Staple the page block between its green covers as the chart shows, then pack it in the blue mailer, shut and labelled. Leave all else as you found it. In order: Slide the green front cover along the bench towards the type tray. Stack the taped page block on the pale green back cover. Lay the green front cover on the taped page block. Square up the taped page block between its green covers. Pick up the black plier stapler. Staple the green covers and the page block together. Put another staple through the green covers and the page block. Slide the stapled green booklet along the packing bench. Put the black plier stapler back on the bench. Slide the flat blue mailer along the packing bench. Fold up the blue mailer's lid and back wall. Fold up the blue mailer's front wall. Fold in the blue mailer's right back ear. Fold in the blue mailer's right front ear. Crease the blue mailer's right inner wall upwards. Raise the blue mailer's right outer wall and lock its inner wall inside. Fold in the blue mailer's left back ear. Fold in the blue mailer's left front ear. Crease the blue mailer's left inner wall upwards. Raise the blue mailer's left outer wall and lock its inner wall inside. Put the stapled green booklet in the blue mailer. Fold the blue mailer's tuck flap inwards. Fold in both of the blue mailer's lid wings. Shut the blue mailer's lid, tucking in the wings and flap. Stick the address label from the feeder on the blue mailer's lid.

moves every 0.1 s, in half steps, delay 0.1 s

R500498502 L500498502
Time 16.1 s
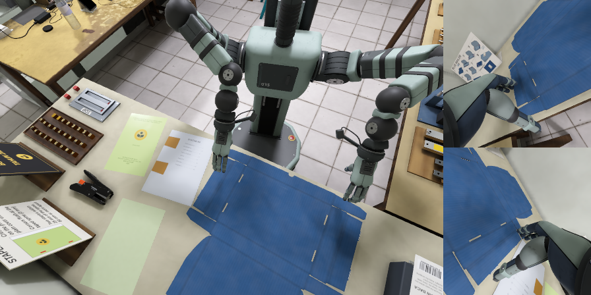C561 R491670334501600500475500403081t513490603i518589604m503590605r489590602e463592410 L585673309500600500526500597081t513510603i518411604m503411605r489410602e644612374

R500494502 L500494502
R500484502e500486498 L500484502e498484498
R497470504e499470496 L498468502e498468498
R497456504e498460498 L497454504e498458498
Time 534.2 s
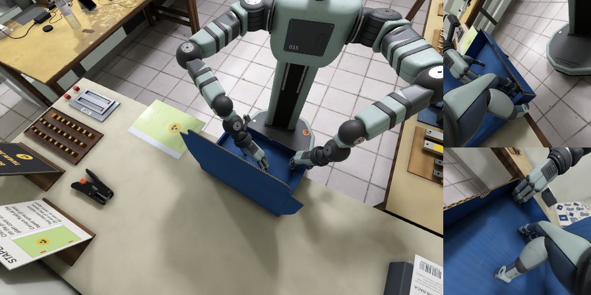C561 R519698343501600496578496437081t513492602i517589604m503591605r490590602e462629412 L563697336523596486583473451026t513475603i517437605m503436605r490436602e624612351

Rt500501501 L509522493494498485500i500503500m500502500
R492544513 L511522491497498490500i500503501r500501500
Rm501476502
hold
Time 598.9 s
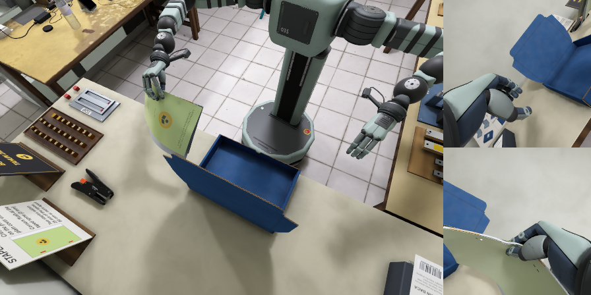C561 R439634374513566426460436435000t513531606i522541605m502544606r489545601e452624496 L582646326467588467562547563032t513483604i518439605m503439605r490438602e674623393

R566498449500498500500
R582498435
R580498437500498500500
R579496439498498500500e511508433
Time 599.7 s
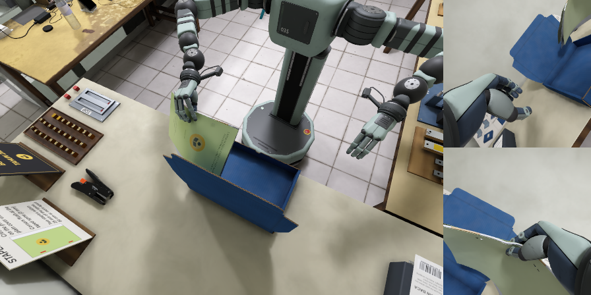C561 R469634349515566427462435434000t513531606i522541605m502544606r489545601e456625473 L582646326467588467562547563032t513483604i518439605m503439605r490438602e674623393

R579498439498498500500
R577496440e543502425
R575498442e545506428
R571502443e548506432
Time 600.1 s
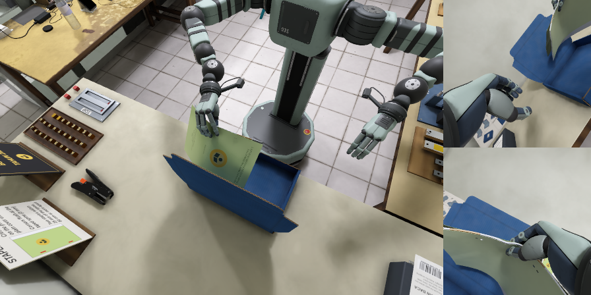C561 R488634333516566427462435434000t513531606i522541605m502544606r489545601e465624453 L583647326467588467562547563032t513483604i518439605m503439605r490438602e674623393

R564506444e554508435
R560506446
R555514451
R540526461
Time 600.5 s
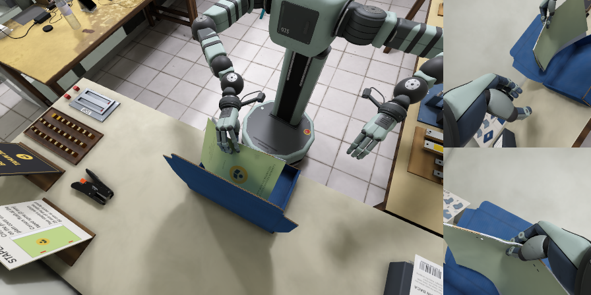C561 R500636322516566427462436434000t513531606i522541605m502544606r489545601e474625443 L583647326467588467562547563032t513483604i518439605m503439605r490438602e674623393

R522542475
R506530489
R498510500
hold
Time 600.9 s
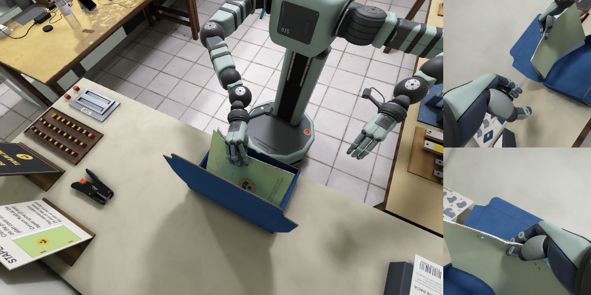C561 R504643317516566427462436434000t513531606i522541605m502544606r489545601e481628437 L582647326467588467562547563032t513483604i518439605m503439605r490438602e674623393

hold
R501496504500498502500
hold
hold
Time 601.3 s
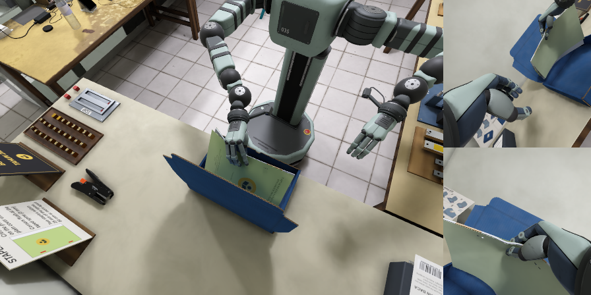C561 R504643317516566427463435433000t513531606i522541605m502544606r489545601e481628437 L583646326466588467562547563032t513483604i518439605m503439605r490438602e674623393

hold
hold
R499496504
R499494504
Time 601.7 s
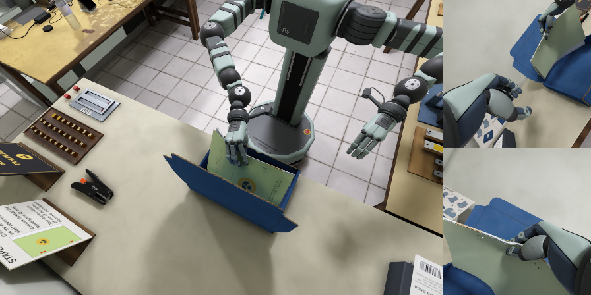C561 R504643317516566427463435433000t513531606i522541605m502544606r489545601e481627437 L582647326467588467562547563032t513483604i518439605m503439605r490438602e674623393

hold
hold
R499498504
hold
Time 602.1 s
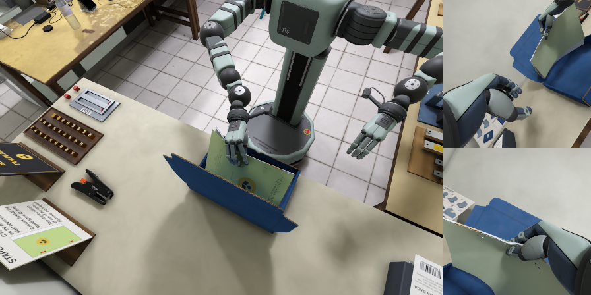C561 R504642317516566427463435433000t513531606i522541605m502544606r489545601e481627437 L582647326467588467562547563032t513483604i518439605m503439605r490438602e674623393

hold
hold
hold
hold
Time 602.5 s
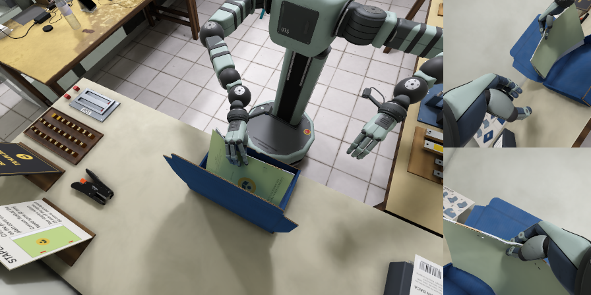C561 R504642317516566427463435433000t513531606i522541605m502544606r489545601e481627437 L582647326467588467562547563032t513483604i518439605m503439605r490438602e674623393

hold
hold
hold
hold
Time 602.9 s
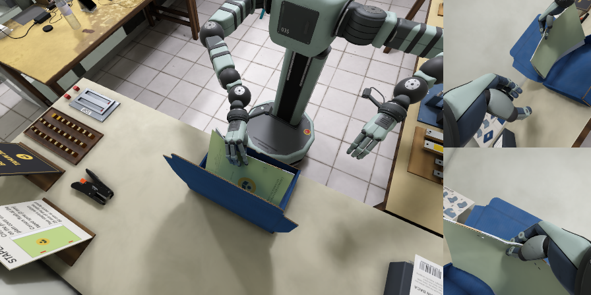C561 R504643317516566427463435433000t513531606i522541605m502544606r489545601e481627437 L582647326467588467562547563032t513483604i518439605m503439605r490438602e674623393

hold
hold
hold
hold
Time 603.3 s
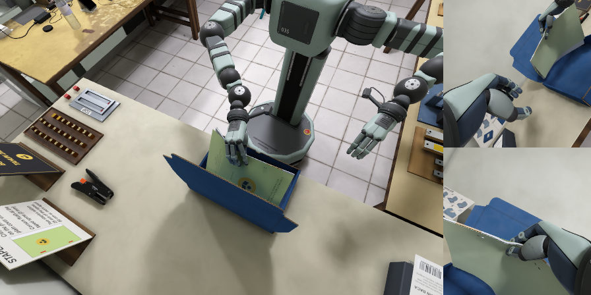C561 R504643317516566427463435433000t513531606i522541605m502544606r489545601e481627437 L582647326467588467562547563032t513483604i518439605m503439605r490438602e674623393

hold
hold
R491510493
R483522479500502498500
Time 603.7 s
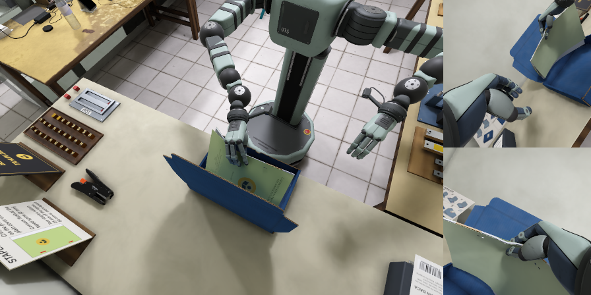C561 R504643317516566427463435433000t513531606i522541605m502544606r489545601e481627437 L582646326467588467562547563032t513483604i518439605m503439605r490438602e674623393

R479528475
R481528477
R488536488
R498544502
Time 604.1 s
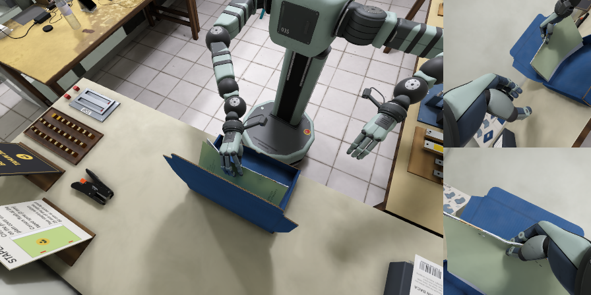C561 R500649311516566427462436433000t513531606i522541605m502544606r489545601e486630434 L583647326467588467562547563032t513483604i518439605m503439605r490438602e674623393

R510536518e497528510
R516526533e482528516
R519518539
R519516539
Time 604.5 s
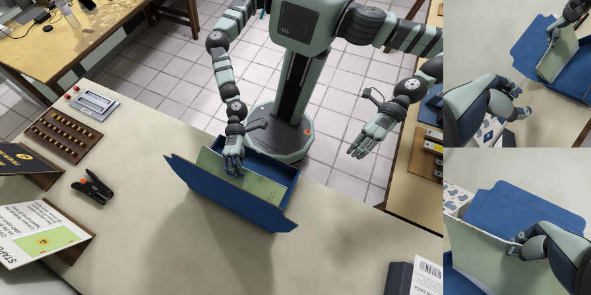C561 R502657315516566427462436434000t513531606i522541605m502545606r489545601e485635435 L582646326466588467562547563032t513483604i518439605m503439605r490438602e674623393

R521518539
R519518537
R519518537
R517516537
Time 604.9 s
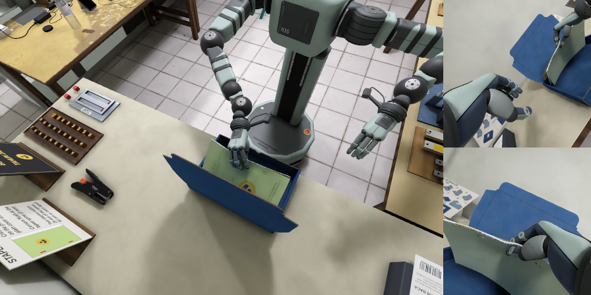C561 R506661322516566427462436434000t513531606i522541605m502545606r489545601e480637440 L583647326467588467562547563032t513483604i518439605m503439605r490438602e674623393

R513510524
hold
R501498504
hold
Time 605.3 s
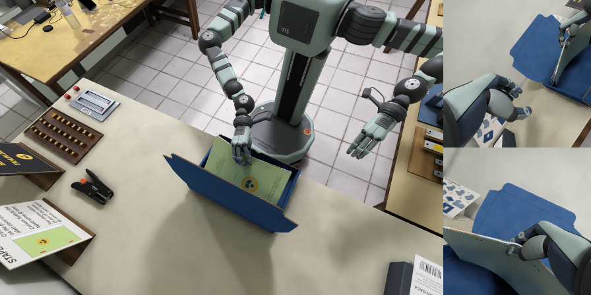C561 R508663326516566427462436434000t513531606i522541605m502545606r489545601e478639442 L582646326467588467562547563032t513483604i518439605m503439605r490438602e674623393

hold
hold
hold
hold
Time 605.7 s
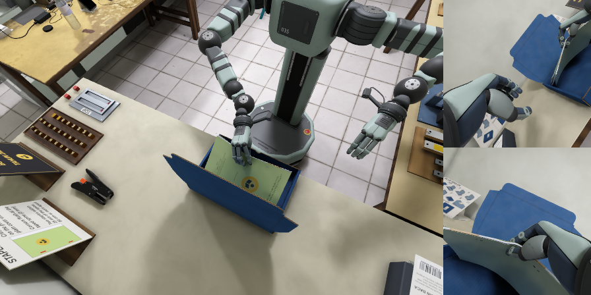C561 R508663326516566427462436434000t513531606i522541605m502545606r489545601e478639442 L582647326467588467562547563032t513483604i518439605m503439605r490438602e674623393

hold
hold
hold
hold
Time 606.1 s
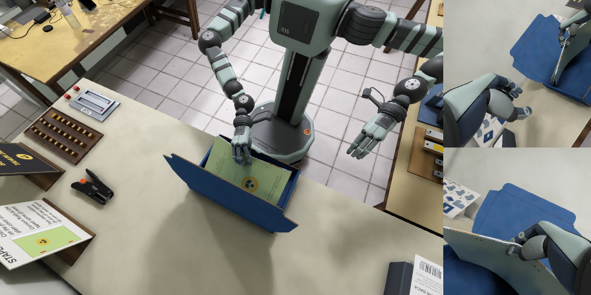C561 R508663326516566427462436434000t513531606i522541605m502545606r489545601e478639442 L582647326467588467562547563032t513483604i518439605m503439605r490438602e674623393

hold
hold
R510516518
R517534535e494524513
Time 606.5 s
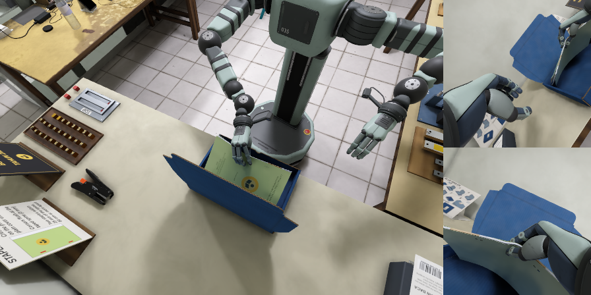C561 R508663326516566427462436434000t513531606i522541605m502545606r489545601e478639442 L582647326467588467562547563032t513483604i518439605m503439605r490438602e674623393

R520542541e494528517
R521540539e496524516
R518540533502500498500e501522508
R514542526505500497500
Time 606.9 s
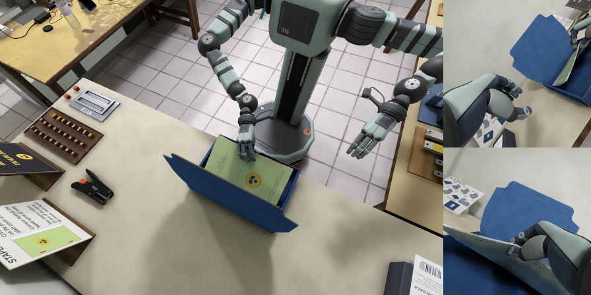C561 R513672334516566427462436434000t513531606i522541605m502545606r489545601e476643445 L582646326467588467562547563032t513483604i518439605m503439605r490438602e674623393

R511542522507500497500
R511542522509500495500
R509540521513500492500
R507534519516500490500
